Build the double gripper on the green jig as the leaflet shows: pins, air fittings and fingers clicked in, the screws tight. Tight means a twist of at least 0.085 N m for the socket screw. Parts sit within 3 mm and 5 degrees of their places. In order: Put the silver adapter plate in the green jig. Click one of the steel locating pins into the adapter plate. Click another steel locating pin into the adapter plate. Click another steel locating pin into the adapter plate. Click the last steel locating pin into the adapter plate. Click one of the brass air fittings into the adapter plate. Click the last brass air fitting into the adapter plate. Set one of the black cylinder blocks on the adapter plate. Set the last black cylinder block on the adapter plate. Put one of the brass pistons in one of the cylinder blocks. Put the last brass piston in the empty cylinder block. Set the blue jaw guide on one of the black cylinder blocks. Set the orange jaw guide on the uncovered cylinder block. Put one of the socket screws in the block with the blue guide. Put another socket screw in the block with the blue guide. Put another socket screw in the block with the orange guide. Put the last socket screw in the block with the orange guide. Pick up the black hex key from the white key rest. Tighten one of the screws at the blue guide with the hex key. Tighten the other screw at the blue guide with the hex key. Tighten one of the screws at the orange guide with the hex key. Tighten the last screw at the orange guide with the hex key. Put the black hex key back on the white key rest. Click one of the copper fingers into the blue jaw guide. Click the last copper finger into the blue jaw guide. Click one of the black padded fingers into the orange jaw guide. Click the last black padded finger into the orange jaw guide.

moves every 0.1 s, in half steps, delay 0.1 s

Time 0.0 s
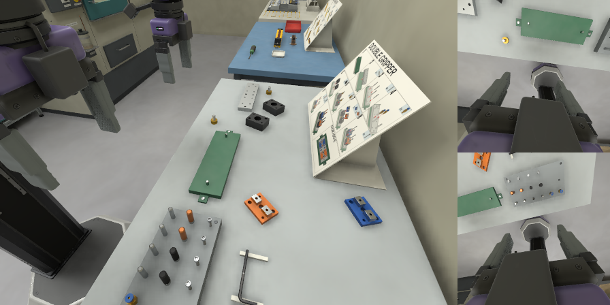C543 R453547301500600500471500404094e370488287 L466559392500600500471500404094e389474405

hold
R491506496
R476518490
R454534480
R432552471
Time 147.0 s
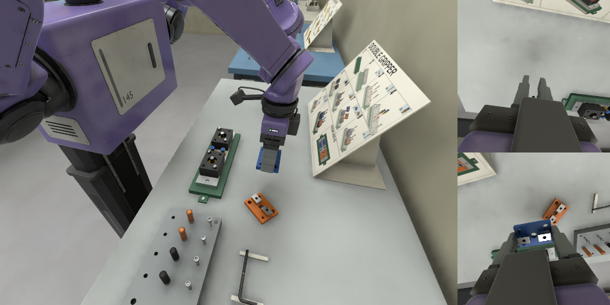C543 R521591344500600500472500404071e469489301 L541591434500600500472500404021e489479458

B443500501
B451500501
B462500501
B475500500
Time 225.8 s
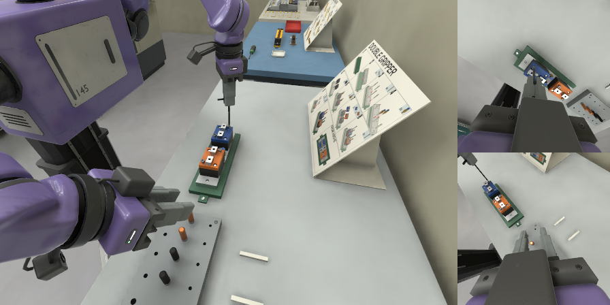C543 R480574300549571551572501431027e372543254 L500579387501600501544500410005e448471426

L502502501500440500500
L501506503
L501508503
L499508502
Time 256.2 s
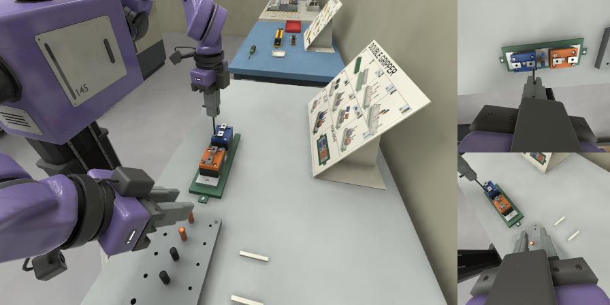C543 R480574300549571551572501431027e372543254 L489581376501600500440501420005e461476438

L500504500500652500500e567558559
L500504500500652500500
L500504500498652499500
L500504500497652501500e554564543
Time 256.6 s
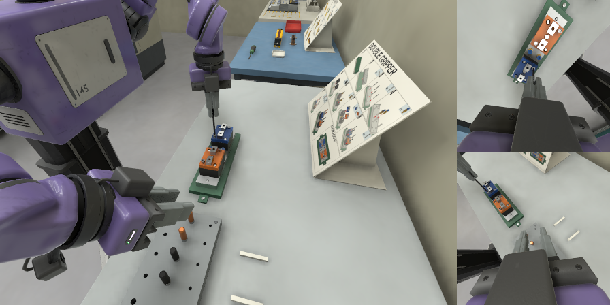C543 R480574300549571551572501431027e372543254 L489581376501600500400501497005e472485448

L500504500497652501500
L498504499499652502500e547568534
L498504499499652502500
L498504499497652501500
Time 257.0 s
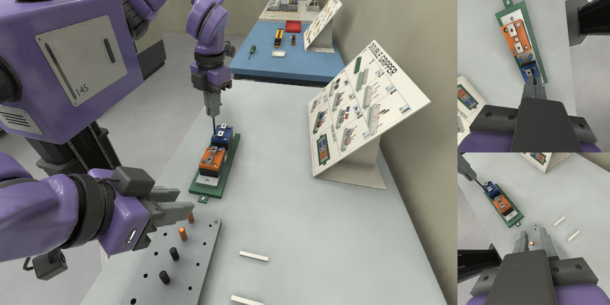C543 R480574300549571551572501431027e372543254 L489581377500600500434500576005e480495454

L498504499497652501500e532566523
L498504499497652501500
L500504500499652502500
L500504500499654502500e525562512
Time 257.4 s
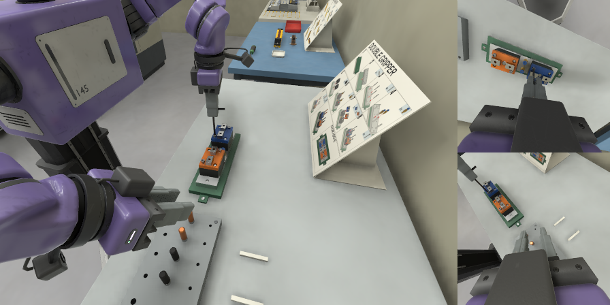C543 R480574300549571551572501431027e372543254 L489581377500600500517500598005e486505458

L500504500499654502500
L500504500497648501500e520562510
L500504500497628501500
L500502500498600499500
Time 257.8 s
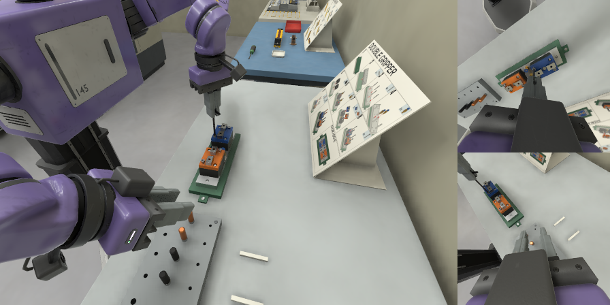C543 R480574300549571551572501431027e372543254 L489581377499600501587500549005e489514459

L500492500498562499500
L498484499498526499500
L498482499499486502500
L498488499499450502500e496482500
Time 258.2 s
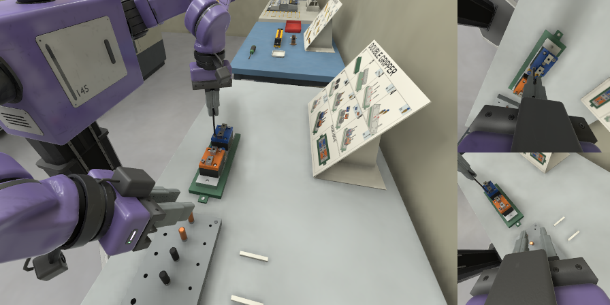C543 R481574300549571551572501431027e372543254 L489580377500600501598500517005e490518460

L500496500500410500500e491470494
L500500500500378500500
L500500500500358500500e483450495
L500498500500352500500
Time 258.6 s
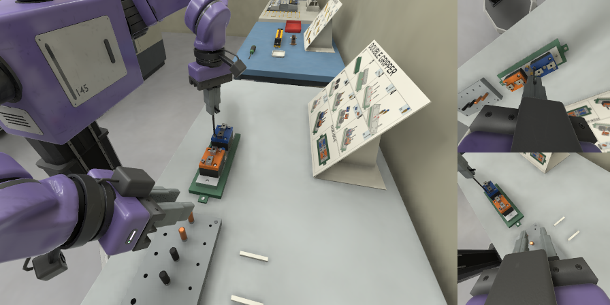C543 R481574300549571551572501431027e372543254 L489579376499600500576501565005e489513460

L500498500502350501500
L500498500502350501500e475444488
L500498500500348500500
L500500500500350500500
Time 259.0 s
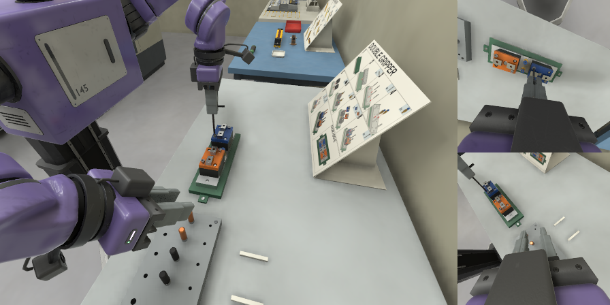C543 R480574300549571551572501431027e372543254 L489579376499600500497500600005e485504458

L500500500500350500500e465442480
L500498500500350500500
L502498501499348502500
L502498501499348502500e454440464
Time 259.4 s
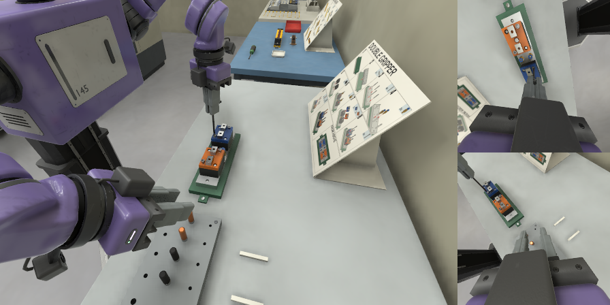C543 R480574300549571551572501431027e372543254 L489579376500600499420501561005e479494455

L502500501501350503500
L500500500502350501500e449446456
L500500500502350501500
L502498501500350500500
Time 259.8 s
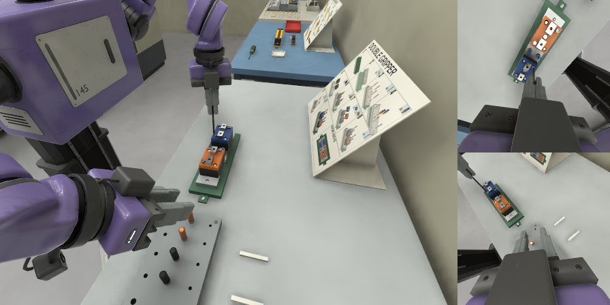C543 R480574300549571551572501431027e372543254 L489579376500600499403500476005e471483448

L502498501500350500500e436454444
L502498501500350500500
L502500501500348500500
L502500501500348500500e434474439
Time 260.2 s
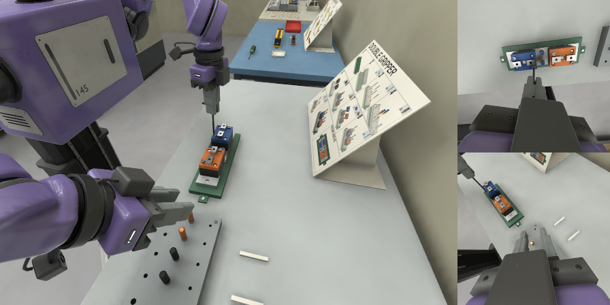C543 R480574300549571551572501431027e372543254 L489579376501600500458500409005e460475439

L500500500500350500500
L499498502500354500500
L499498502500374500500e450492452
L500500500500402500500e477496476
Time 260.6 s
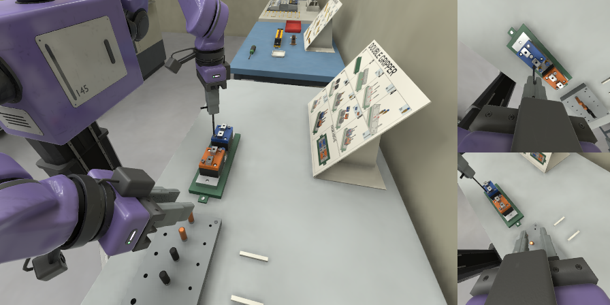C543 R480574300549571551572501431027e372543254 L489579377501600501551500414005e446471426

L500502500500442500500
L502506501500472500500
L501508503
L499508502
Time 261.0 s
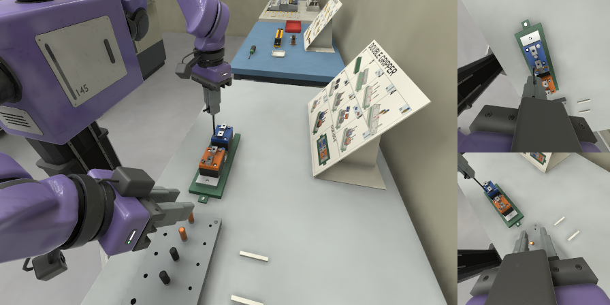C543 R481574300549571551572501431027e372543254 L489580376500600501571500430005e446471424

L498508499
L500508500
L500508500
L500510500
